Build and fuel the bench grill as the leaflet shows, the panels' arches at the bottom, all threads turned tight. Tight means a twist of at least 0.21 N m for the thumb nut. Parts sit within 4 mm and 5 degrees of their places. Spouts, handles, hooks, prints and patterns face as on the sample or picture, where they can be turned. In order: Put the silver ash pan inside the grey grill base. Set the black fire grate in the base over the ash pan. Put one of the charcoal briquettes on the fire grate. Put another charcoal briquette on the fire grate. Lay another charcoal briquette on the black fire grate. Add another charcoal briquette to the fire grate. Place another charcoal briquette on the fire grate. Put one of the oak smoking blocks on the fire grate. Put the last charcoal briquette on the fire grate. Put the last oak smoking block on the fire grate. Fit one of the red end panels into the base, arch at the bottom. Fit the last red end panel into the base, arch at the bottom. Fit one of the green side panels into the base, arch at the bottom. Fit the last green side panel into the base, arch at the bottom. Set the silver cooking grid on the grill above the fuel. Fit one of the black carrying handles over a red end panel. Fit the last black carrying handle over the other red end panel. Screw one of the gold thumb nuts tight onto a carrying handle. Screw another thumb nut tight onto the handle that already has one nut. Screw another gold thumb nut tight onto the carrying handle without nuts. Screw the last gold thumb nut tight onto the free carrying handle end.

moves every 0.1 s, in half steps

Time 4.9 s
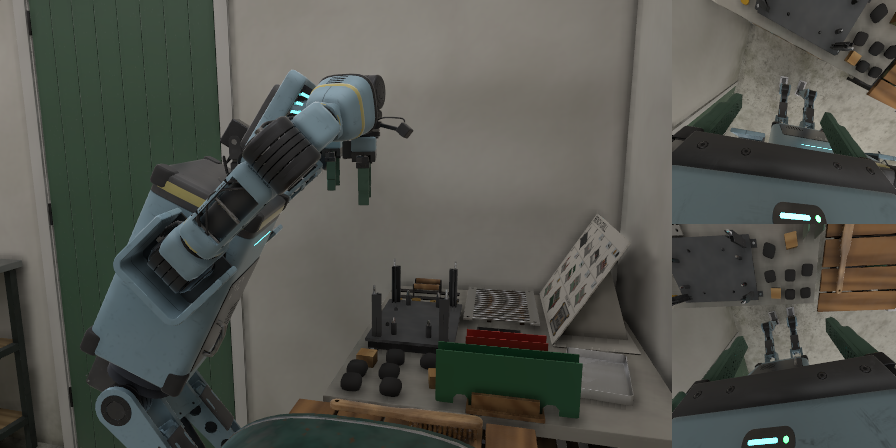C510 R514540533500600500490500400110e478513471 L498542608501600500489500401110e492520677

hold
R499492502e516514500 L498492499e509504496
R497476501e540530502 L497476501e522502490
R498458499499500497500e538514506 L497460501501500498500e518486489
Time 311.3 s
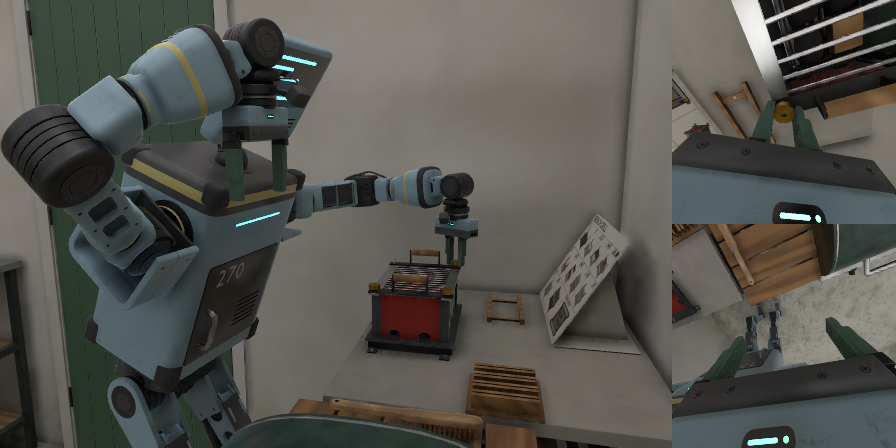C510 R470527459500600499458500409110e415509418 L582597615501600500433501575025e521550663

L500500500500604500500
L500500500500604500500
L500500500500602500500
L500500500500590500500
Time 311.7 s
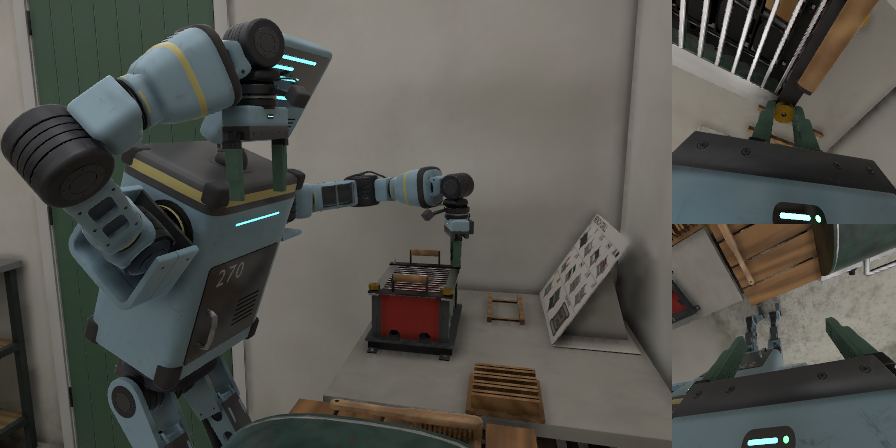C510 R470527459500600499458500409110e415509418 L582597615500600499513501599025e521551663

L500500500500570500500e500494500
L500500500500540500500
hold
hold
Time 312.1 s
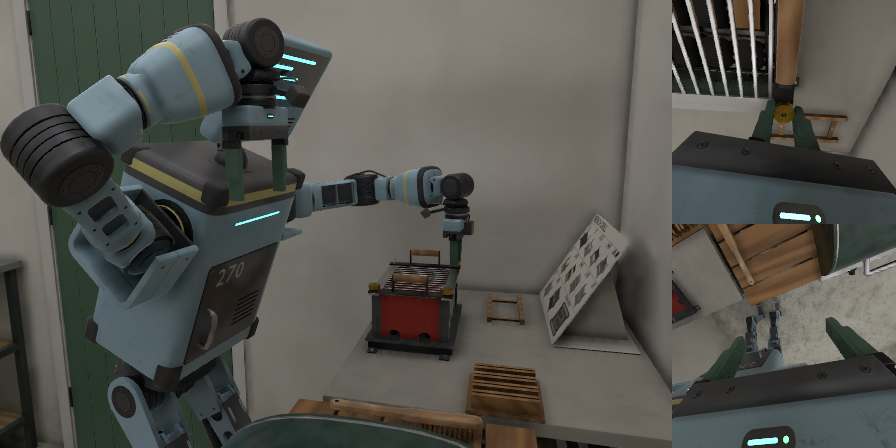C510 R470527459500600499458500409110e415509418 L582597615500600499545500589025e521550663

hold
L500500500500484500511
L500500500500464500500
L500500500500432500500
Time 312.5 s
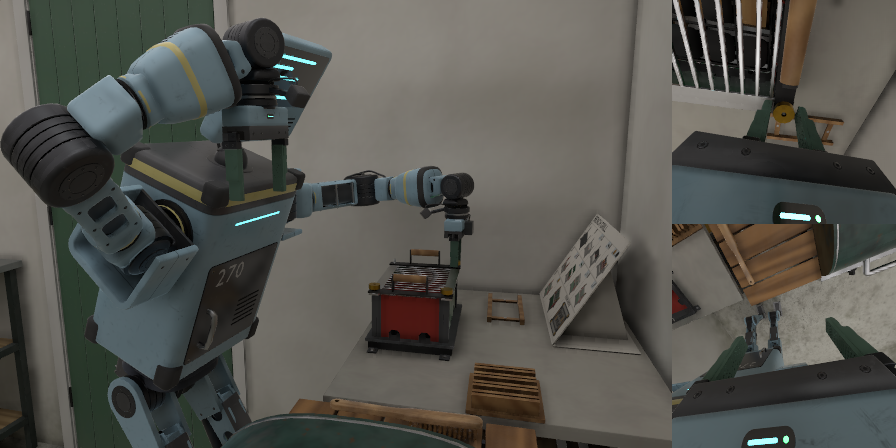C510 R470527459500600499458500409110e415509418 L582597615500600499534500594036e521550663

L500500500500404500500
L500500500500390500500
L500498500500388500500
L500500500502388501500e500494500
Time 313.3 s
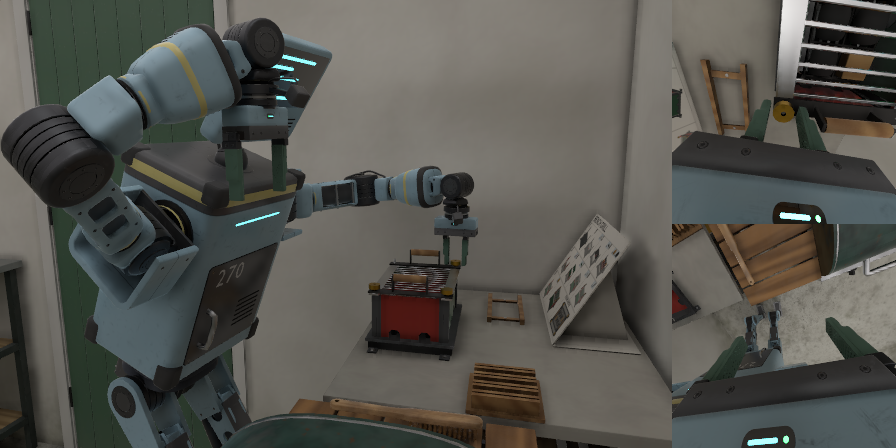C510 R470527459501600499458500409110e415509418 L582597615501600500409501541036e521550663

L500502500500388500500
L500500500500386500500e499494502
L500498500500388500500
L500498500500388500500
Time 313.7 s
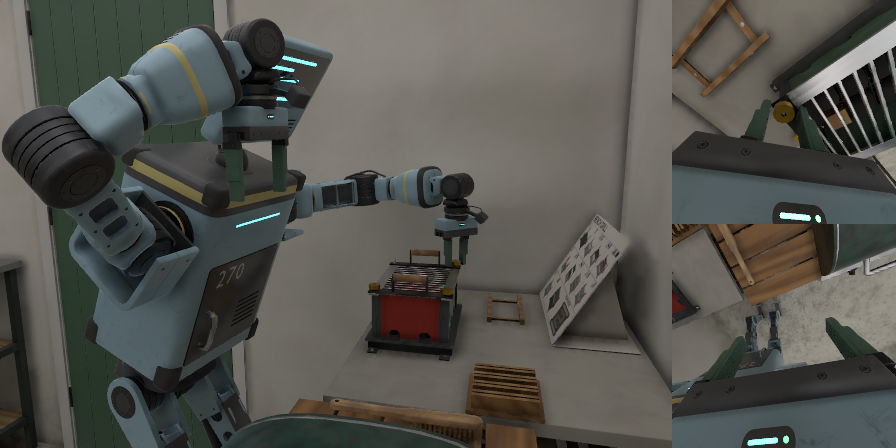C510 R470527459500600499458500409110e416510418 L582597615501600500413500451036e521550663

L500500500500388500500
L500502500500388500500
L500500500500388500500
L500498500500386500500e500494500
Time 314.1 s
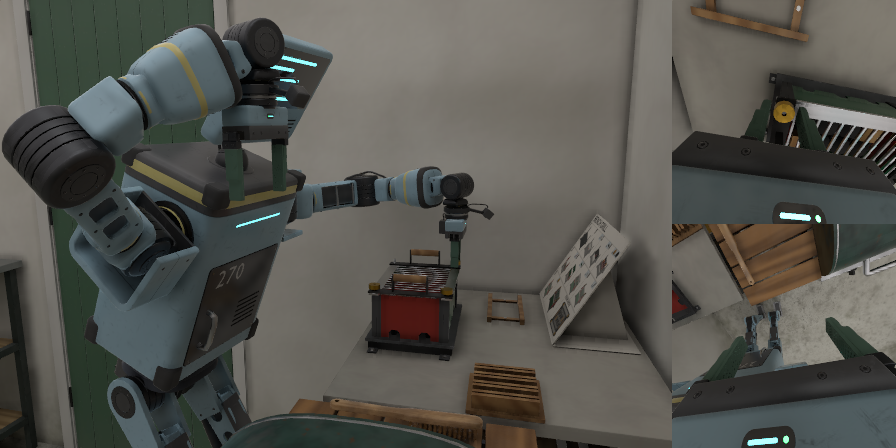C510 R470527459500600499458500409110e416510418 L582597615501600500477500403036e521551663

L500500500500386500500
L500500500498388499500
L500502500500388500500
L500500500500388500500
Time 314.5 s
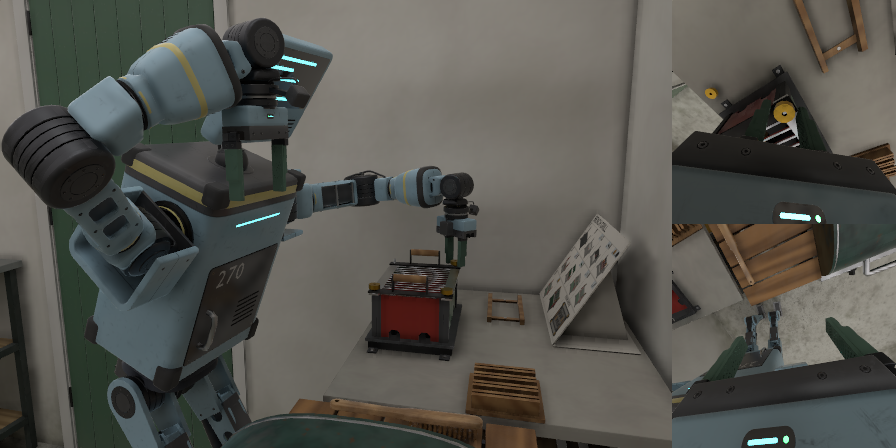C510 R470527459500600499458500409110e416510418 L582597616501600500557500418036e521550663

L500500500500388500500
L500500500500388500500e500496500
L500500500500386500500
L500498500500386500500
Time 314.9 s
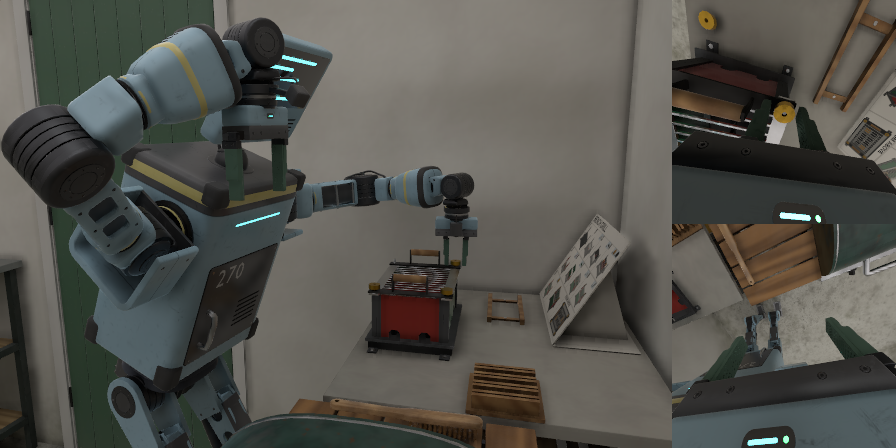C510 R470527459501600499458500409110e415509418 L582597615501600500599499487036e521550663

L500502500500394500500
L500500500500418500500
L500500500500450500464
L500500500500476500500
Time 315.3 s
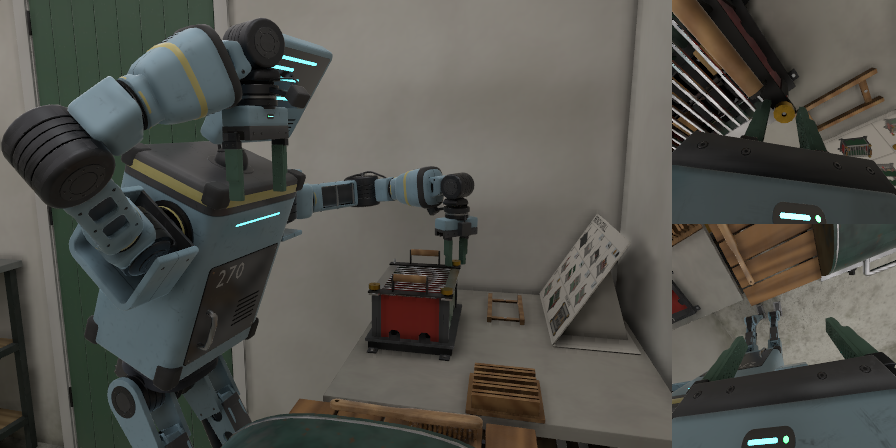C510 R470527459500600499458500409110e416510418 L582597615500600500589500546033e521551663

L500500500500502500500
L500500500500546500500e500492500
L500500500500586500500
L500500500500606500500
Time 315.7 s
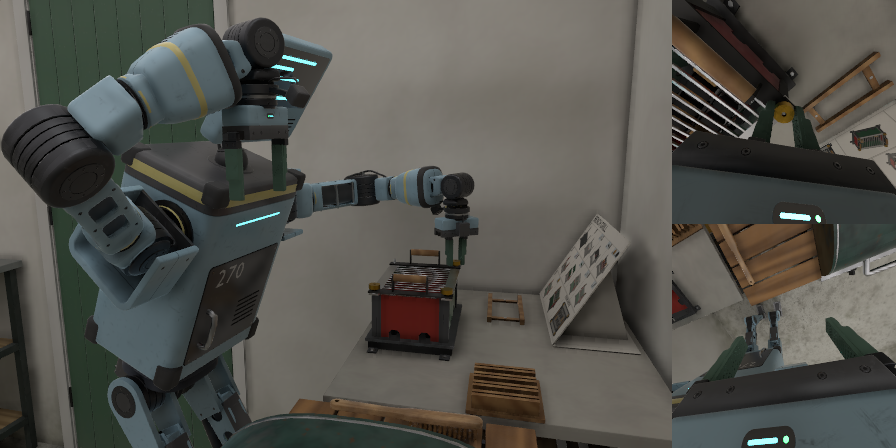C510 R470527459501600499458500409110e415509418 L582597616500600500596500528026e521550663

L500500500500610500500
L500500500500608500500
L500500500500608500500
L498500499500608500500e500494500
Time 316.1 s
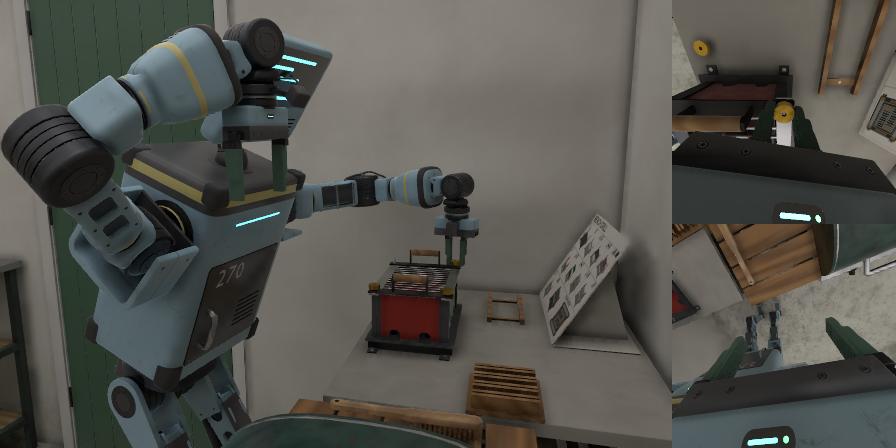C510 R470527459500600499458500409110e415509418 L582597616501600500581499442025e521551663

L498500499500608500500
L498500499500608500500
L498500499500608500500
L498500499500608500500
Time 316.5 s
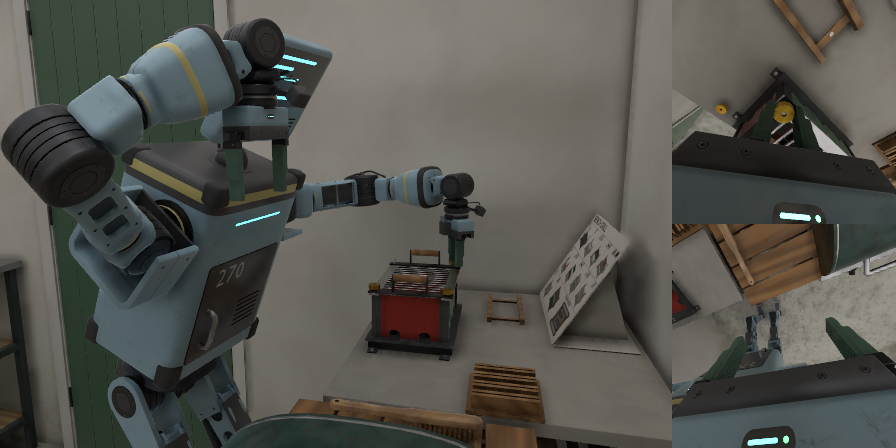C510 R470527459500600499458500409110e415509418 L582597615501600500515500401025e521550663

L498500499500608500500
L497500501500610500500e499496502
L499500502500610500500
L499500502500608500500
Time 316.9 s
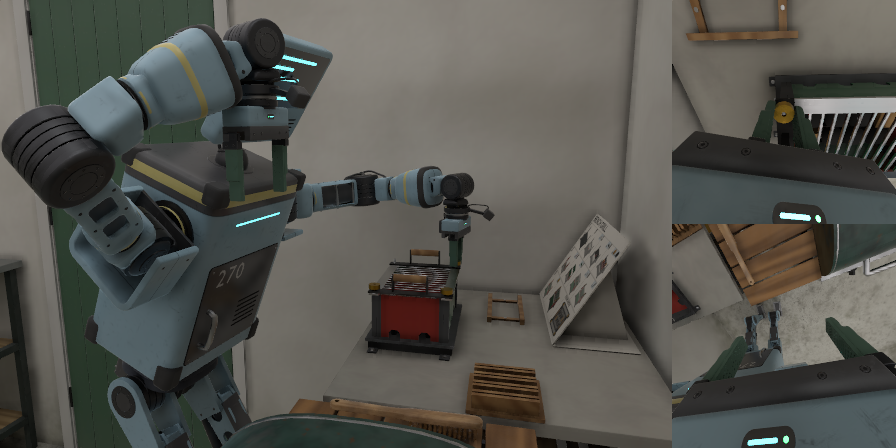C510 R470527459500600499458500409110e416510418 L582597615501600500440500420025e521550663

L499500502500608500500
L499500502500608500500
L499500502500608500500e500496500
L499500502500608500500
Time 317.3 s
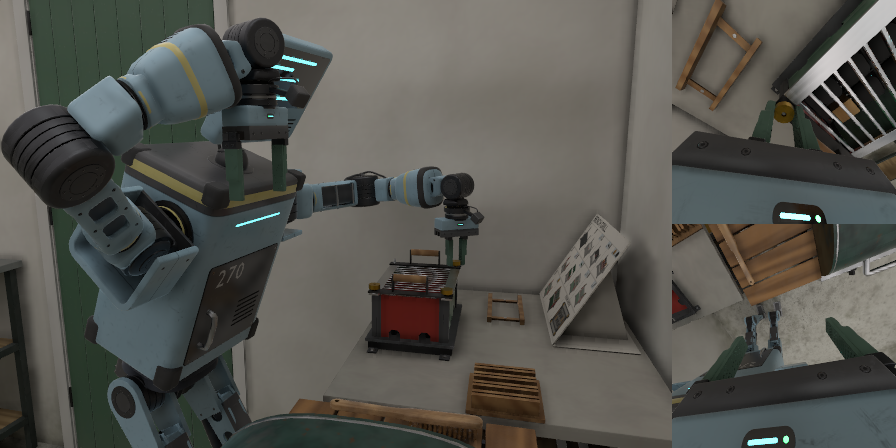C510 R470527459500600499458500409110e415510418 L582597615501600499401500488025e521550663

L499500502500608500500
L499500502500610500500
L499500502500608500500
L500500500500594500500
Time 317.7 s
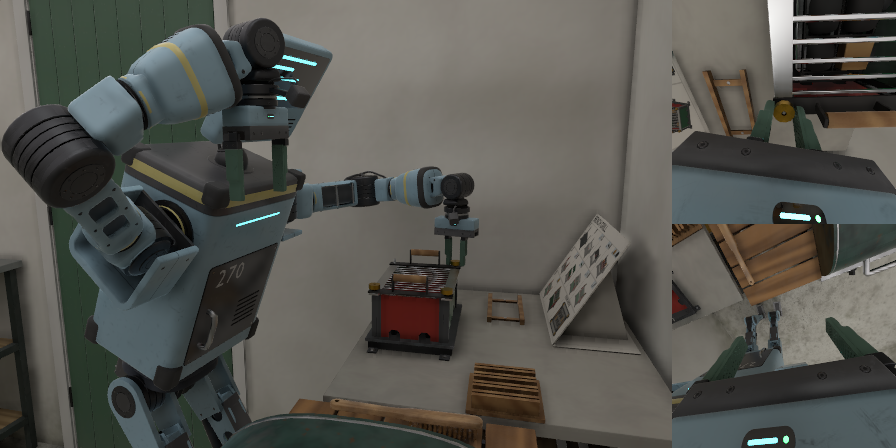C510 R470527459500600499458500409110e416509418 L582597616500600499415501553028e521551663

L498500499500574500500e500494500
L498500499500544500500
hold
hold
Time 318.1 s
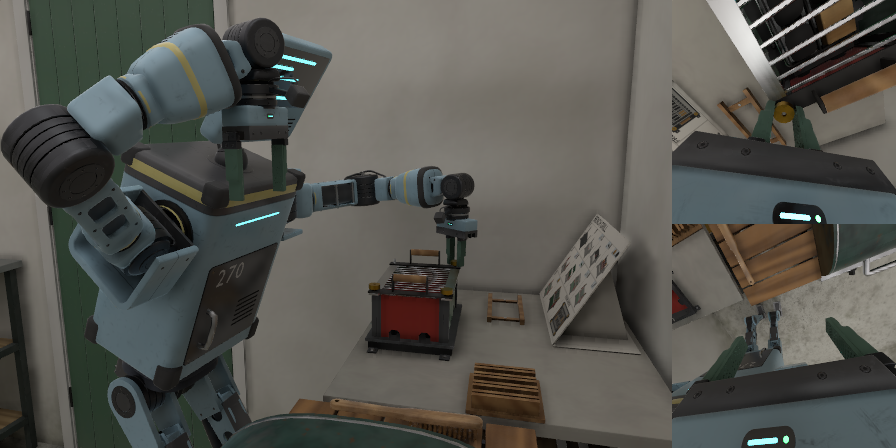C510 R470527459500600499458500409110e415509418 L582597615500600499447501585026e521550663

hold
L500500500500506500500
L500500500500512500500
L500500500500510500500
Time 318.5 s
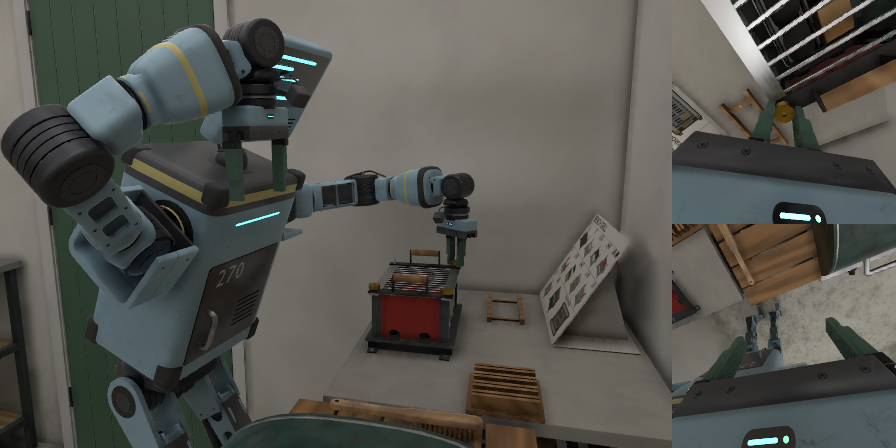C510 R470527459500600499458500409110e415509418 L582597615500600499450501586026e521550663

hold
hold
L500500500500534500500
L500500500500558500500
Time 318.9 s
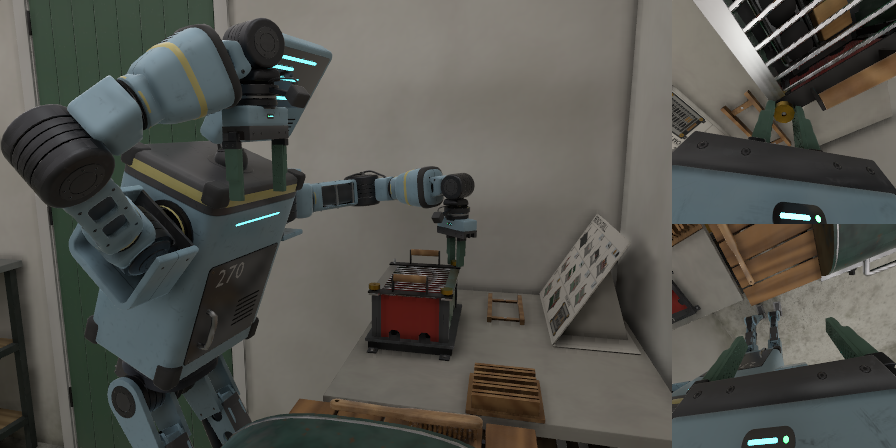C510 R470527459500600499458500409110e415509418 L582597615500600499454501589026e521550663

L500500500500546500500
hold
hold
hold
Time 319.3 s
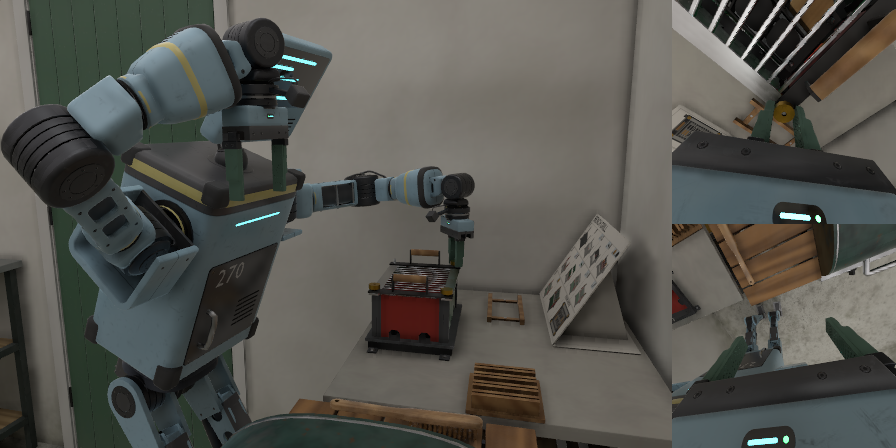C510 R470527459500600499458500409110e415509418 L582597615500600500478500597027e521550663

L500500500500502500510
L500500500500502500509
hold
hold
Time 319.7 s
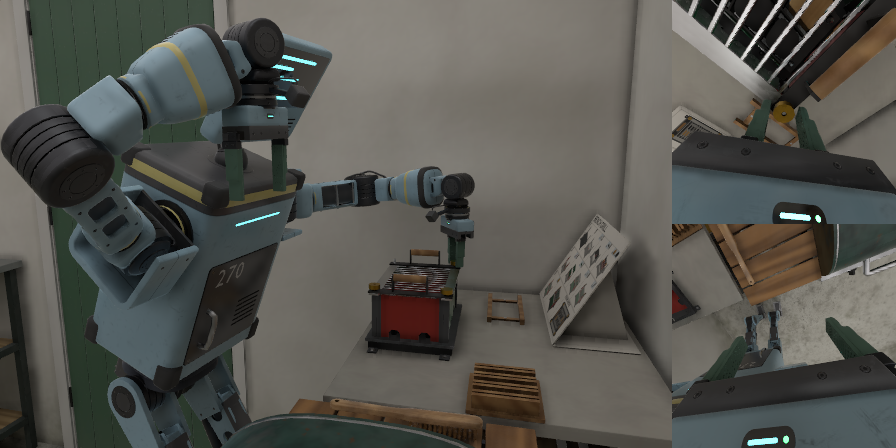C510 R470527459500600499458500409110e415509418 L582597615500600500478500598036e521550663

L500494500
L498484499
L498464499
L499444502
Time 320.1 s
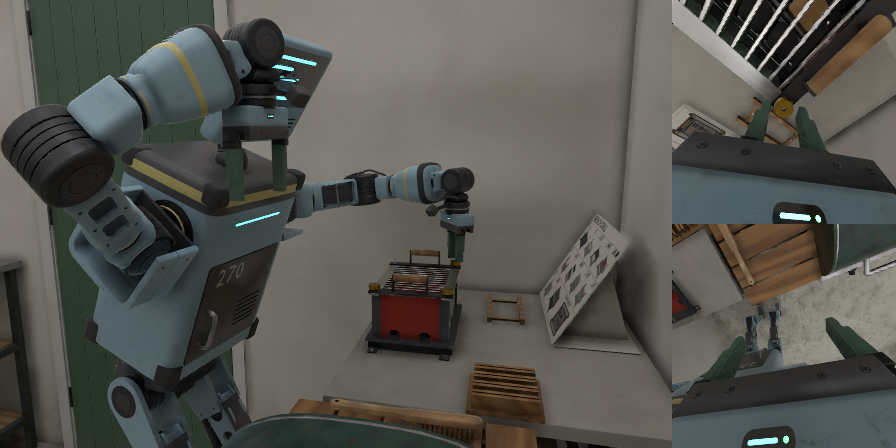C510 R470527459500600499458500409110e415509418 L582592615500600500478500598036e521550663

L495434504500496500505
L487436511500490500500
L477448519500480500500
L465466528500472500500
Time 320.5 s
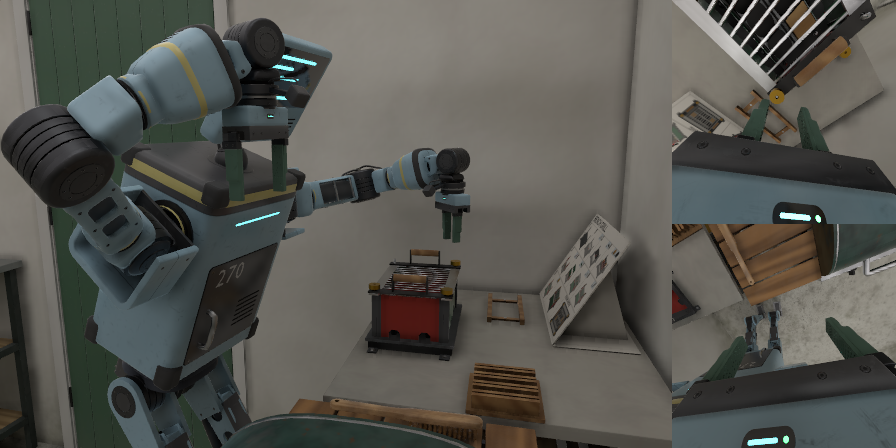C510 R470527459500600499458500409110e415509418 L579580618501600499471501596041e520547664

L458484533500466500500
L457498535500464500500
L456508537500462500500
L456514537499462502500
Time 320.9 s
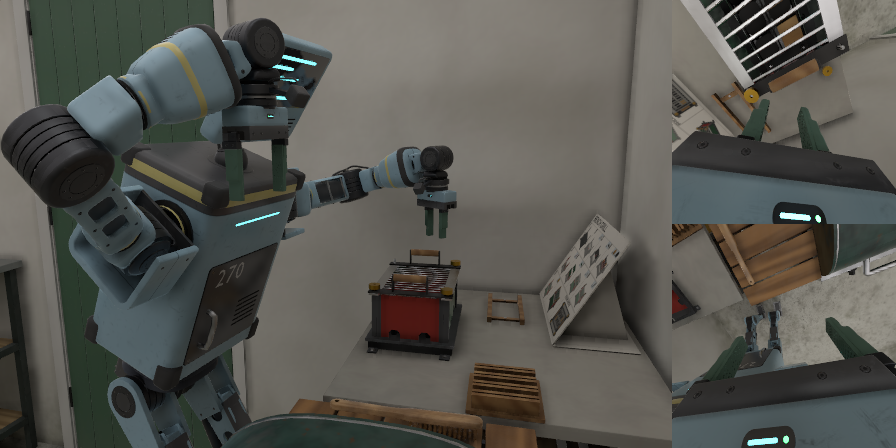C510 R470527459500600499458500409110e415509418 L569579626501600499444501583041e512548672

L453518538499462502500
L453520538502462501500
L454522536502462501500
L456524537500462500500
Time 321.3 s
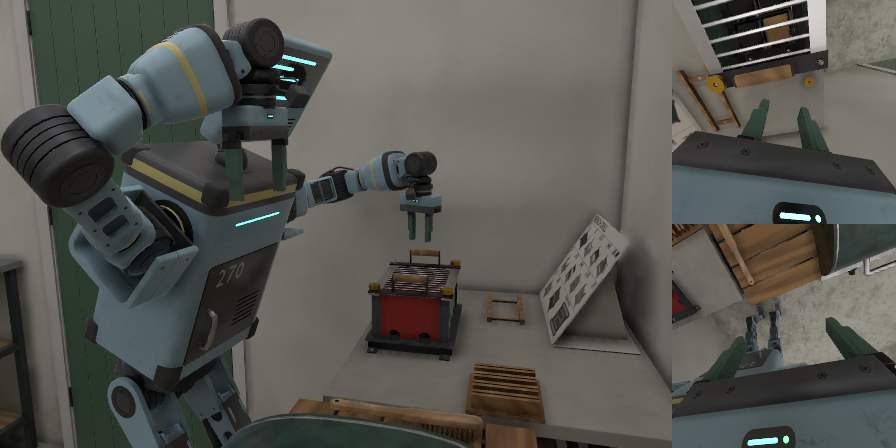C510 R470527459500600499458500409110e415509418 L560583633501600500425501566041e500549679

L456524537500462500500e444512530
L456522537499462502500
L458522533499466502500
L462522529500470500500
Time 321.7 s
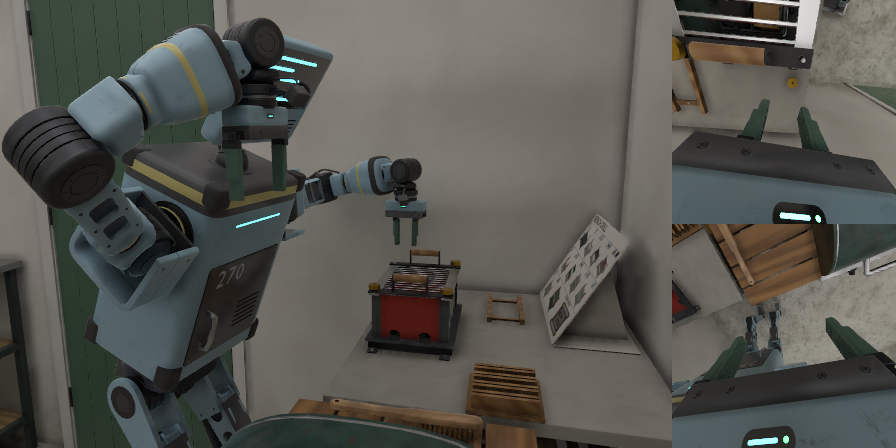C510 R470527459501600499458500409110e416510418 L550589642501600499409501541041e488551684

L471536523500476500500
L481556517500484500500
L489580512500490500495e479506504
L494596506500494500500e486508504
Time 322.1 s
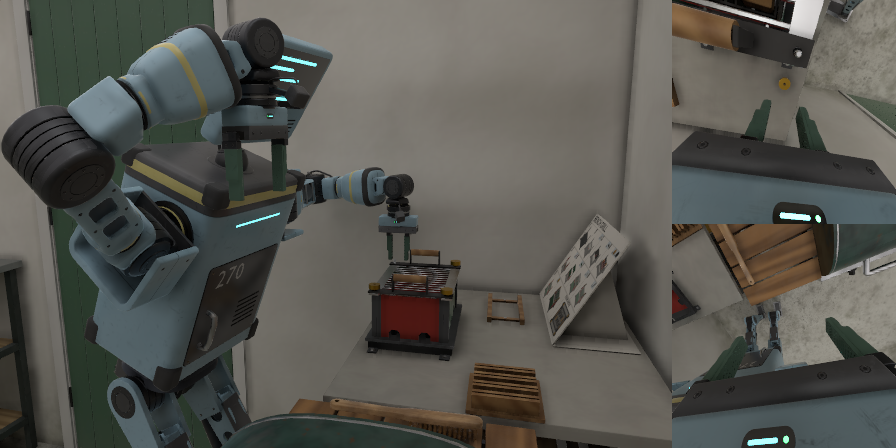C510 R470527459501600499458500409110e416510418 L546600645501600500405501530036e480551686

L496602502500498500505e497504501
L497600501e505500499
L500584500
L500562500
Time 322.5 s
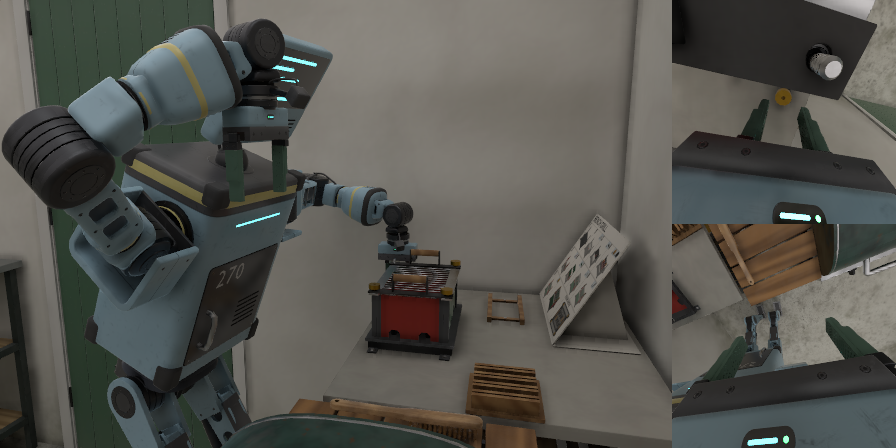C510 R470528459500600500458500409110e416510418 L546621645500600500404500529041e481552686

L502534501
L500516500
L500504500
hold
hold
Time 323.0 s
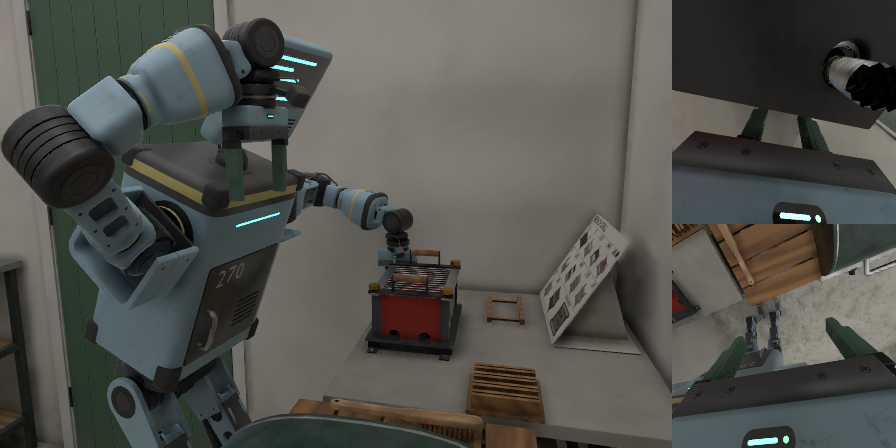C510 R470527459501600499458500409110e416510418 L546626645501600499404501530041e482551686

L500508500
L501518498
L501528498
L498534499
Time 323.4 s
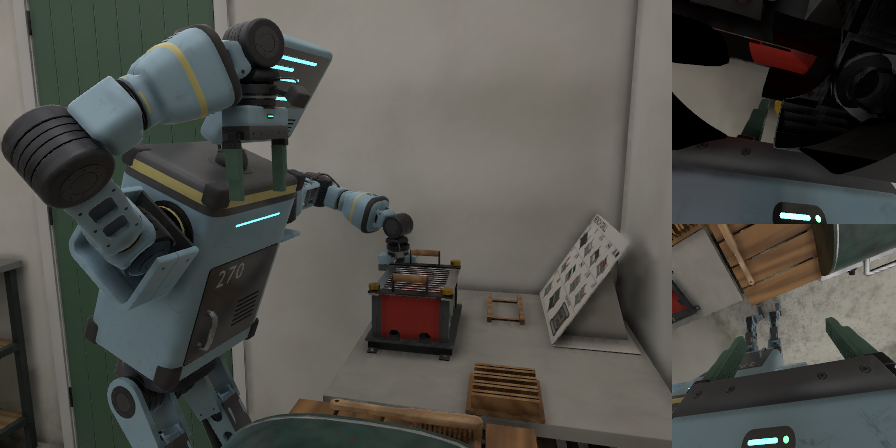C510 R470527459500600499458500409110e416510418 L546630645500600499404501529041e484551685

L498528499
L500518500
L500510500
hold
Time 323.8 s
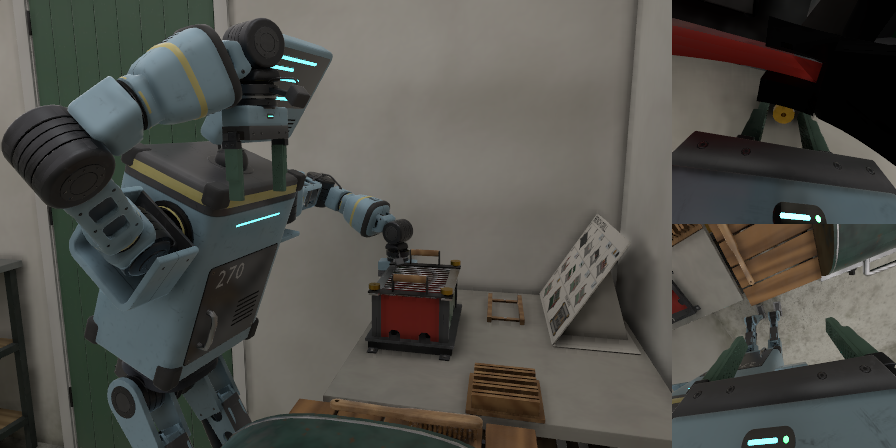C510 R470527459500600499458500409110e416510418 L546634645501600499404501530041e485551685

hold
L500498500500500500460
hold
L500500500
hold
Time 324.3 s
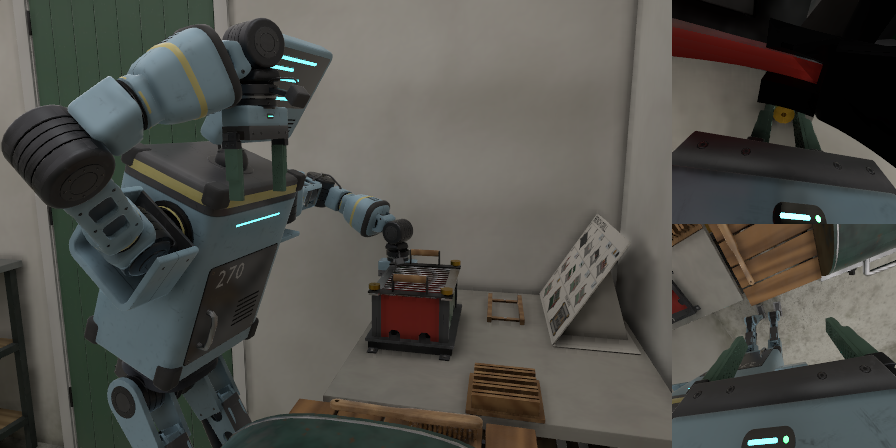C510 R470527459500600499458500409110e416510418 L546634644501600499404501530027e485551685

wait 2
L500490500
L500476500
L500452500
L500428500e478506506
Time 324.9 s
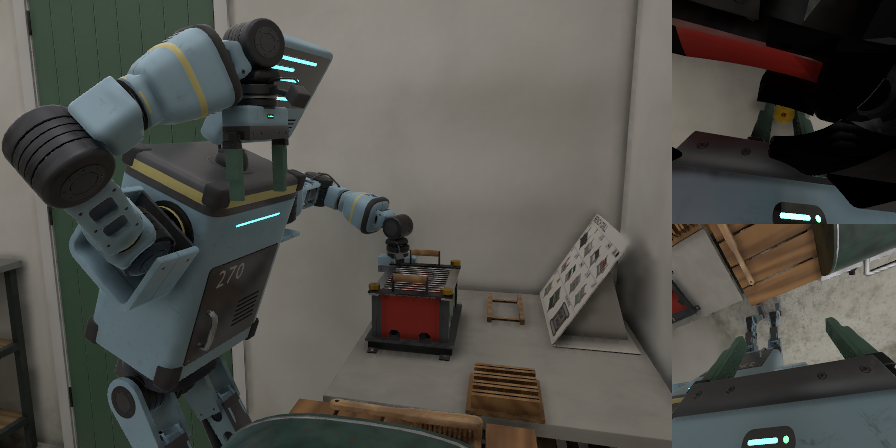C510 R470527459500600499458500409110e416510418 L546630645501600499404501529027e483551685

L498410499500494500500
L499398497500482500500
L498400492499462502500
L498410487499442502500
